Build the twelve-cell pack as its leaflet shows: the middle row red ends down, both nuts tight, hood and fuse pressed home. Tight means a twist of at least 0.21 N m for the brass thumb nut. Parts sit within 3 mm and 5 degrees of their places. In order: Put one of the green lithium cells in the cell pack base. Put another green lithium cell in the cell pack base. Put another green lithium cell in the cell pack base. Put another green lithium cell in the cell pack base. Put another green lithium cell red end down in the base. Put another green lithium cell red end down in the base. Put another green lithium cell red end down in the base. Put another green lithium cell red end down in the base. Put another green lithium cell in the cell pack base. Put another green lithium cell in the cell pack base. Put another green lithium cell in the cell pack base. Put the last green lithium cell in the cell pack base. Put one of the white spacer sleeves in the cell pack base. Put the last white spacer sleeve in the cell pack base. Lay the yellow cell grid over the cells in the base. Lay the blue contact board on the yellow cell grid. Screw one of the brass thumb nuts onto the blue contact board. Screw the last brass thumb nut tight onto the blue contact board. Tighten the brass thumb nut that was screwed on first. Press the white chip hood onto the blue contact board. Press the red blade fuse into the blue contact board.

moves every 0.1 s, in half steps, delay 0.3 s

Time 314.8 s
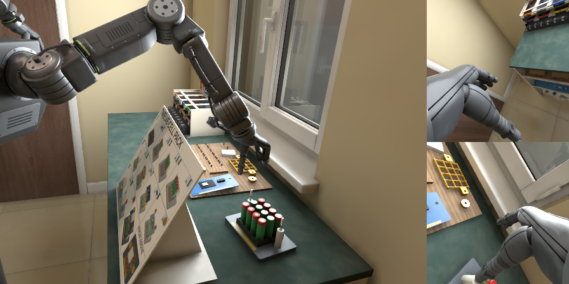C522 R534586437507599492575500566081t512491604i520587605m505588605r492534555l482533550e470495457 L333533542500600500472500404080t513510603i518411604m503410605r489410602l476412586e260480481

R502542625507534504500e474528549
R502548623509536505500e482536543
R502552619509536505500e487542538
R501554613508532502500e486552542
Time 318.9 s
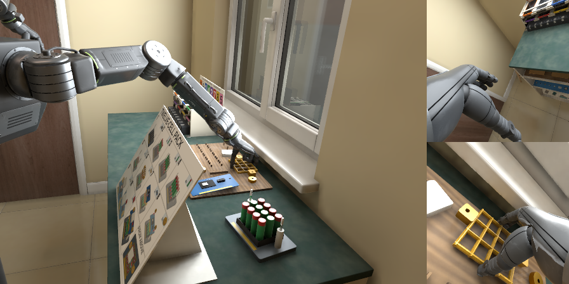C522 R535615495500600499596500529072t513499605i520584606m505583605r492534549l482533544e456525484 L333533542500600500472500404080t513510603i518411604m503410605r489410602l476412586e260481481

R498430477502498501500e483462508
R499412454500496500500t500525500r500501499l500501500e485444502
R501410423500494500500e494436492
R500416396500494500500
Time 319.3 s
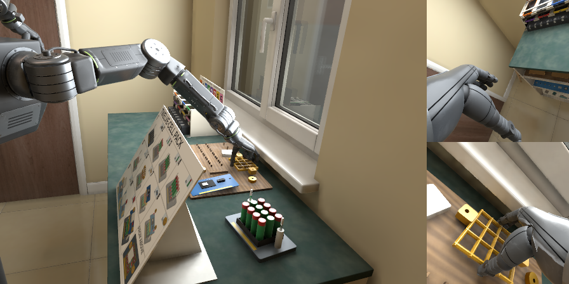C522 R535613495500600499596500529072t513499605i520584606m505583605r491535548l482534543e455524484 L333533542500600500472500404080t513510603i518411604m503410605r489410602l476412586e260481481

R502430376500494500500
R503446366500494500500
R503458359500494500500e538470463
R504464355500494500500
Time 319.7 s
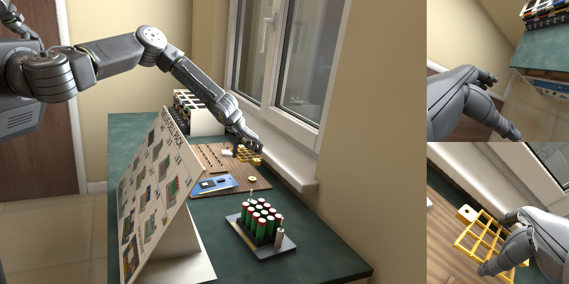C522 R536598483500600500595500531072t512499605i520584606m505583605r491536547l482535543e453515484 L333533542500600500472500404080t513510603i518411604m503410605r489410602l476412586e260481481

R502472353500492500500
R502478353e558490444
R500484352500494500500e562496436
R501490351500494500500e563500431
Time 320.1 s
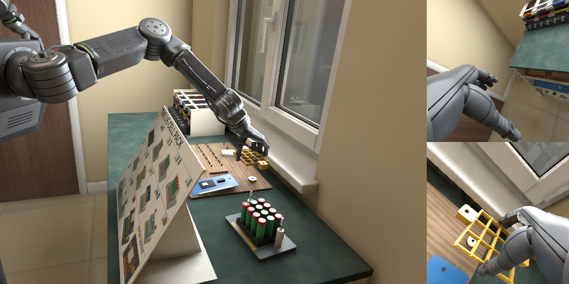C522 R536592464501600500594499534072t512499605i520584606m505583605r491536547l482535543e458509479 L333533542500600500472500404080t513510603i518411604m503410605r489410602l476412586e260480481

R500494352500492500500e566508423
R502498353e562512420
R501504359500494500500e561510409
R501510365500494500500e556512406
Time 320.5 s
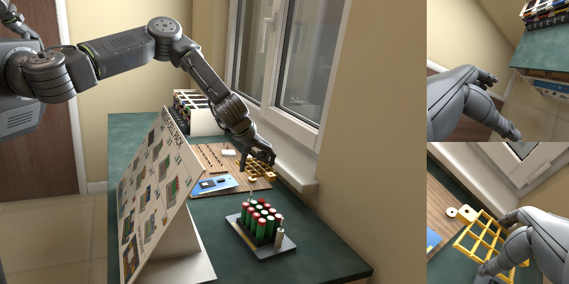C522 R537589438500600500592499539072t512499605i520584606m505583605r491536547l482535543e467508469 L333533542500600500472500404080t513510603i518411604m503410605r489410602l476412586e260480481

R500514382e547516414
R501516402498496499500e537520427
R498512435
Rt502525500
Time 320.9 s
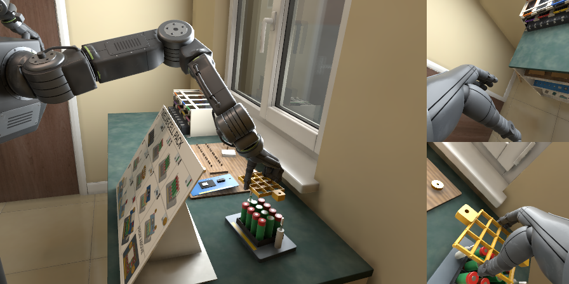C522 R538590416500600501591500542072t512499605i520584606m505583605r491536547l482535543e478509455 L333533541500600500472500404080t513510603i518411604m503410605r489410602l476412586e260480481

hold
hold
hold
hold
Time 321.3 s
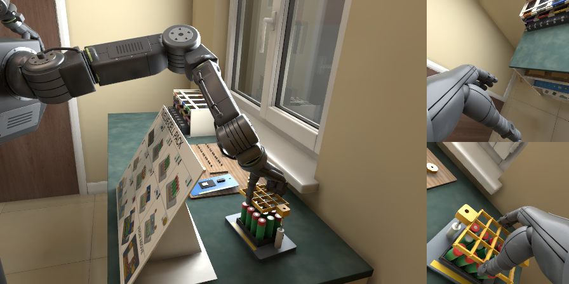C522 R538592405500600500590500543072t513499605i520584606m505583605r491536547l482535543e482512446 L333533541500600500472500404080t513510603i518411604m503410605r489410602l476412586e260480481

R499504496504500501500
R499510496506498500500
R499516496
R499516498
R498512499
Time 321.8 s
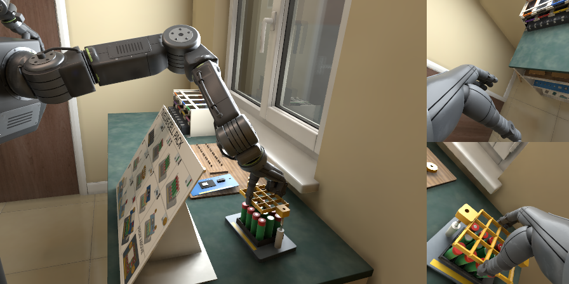C522 R538592405500600500590500543072t513499605i520584606m505583605r491536547l482535543e483512445 L333533542500600500472500404080t513510603i518411604m503410605r489410602l476412586e260480481

hold
hold
hold
hold
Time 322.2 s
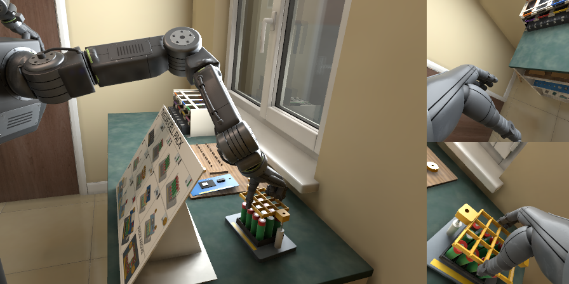C522 R538595405500600502590499544072t513499605i520584606m505583605r491536547l482535543e484513443 L333533541500600500472500404080t513510603i518411604m503410605r489410602l476412586e260480481

R497510497t500525500
R499524498
R498534499
R498536499
R498526499
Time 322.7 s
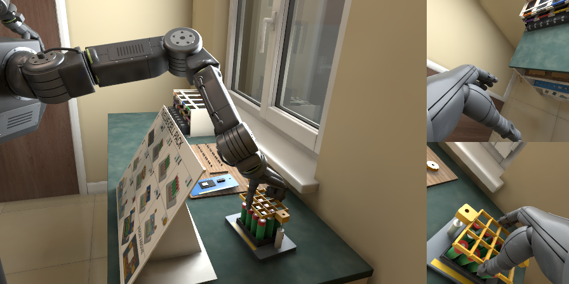C522 R538595405500600502590499544072t513499605i520584606m505583605r491536547l482535543e484514443 L333533542500600500472500404080t513510603i518411604m503410605r489410602l476412586e260480481

hold
hold
hold
hold
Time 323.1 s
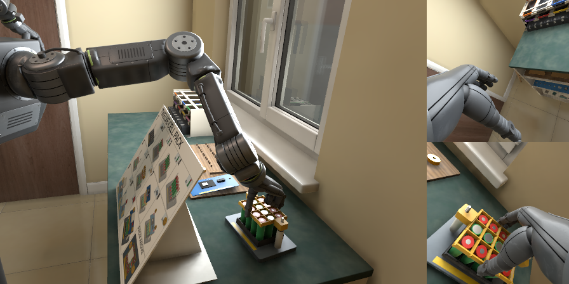C522 R538600405500600502590499544072t513499605i520584606m505583605r491536547l482535543e485516441 L333533542500600500472500404080t513510603i518411604m503410605r489410602l476412586e260480481

Rt500518500i499492501m500489500
Rt500506501i500497501m500496501
Rt500499500i500501500m500501500
Rt500499500i500501500m500501500
Rt500499501i500501500m500502500
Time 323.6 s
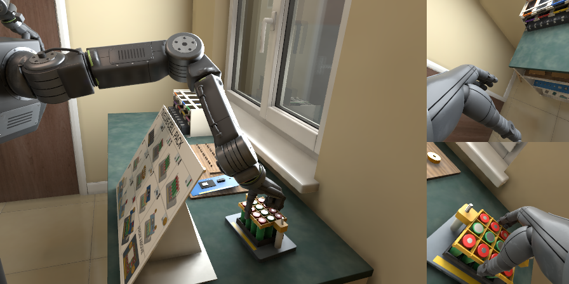C522 R538602405500600502590499544072t513499605i520584606m505583605r491536547l482535543e485517441 L333533542500600500472500404080t513510603i518411604m503410605r489410602l476412586e260480481

Rt500499500i500502499m500502500
Rt500496499m500505500r500499501l500499501
Rt500495499i500503499r500499504l500500502
Rt500495499i500504499r500499503l500499503
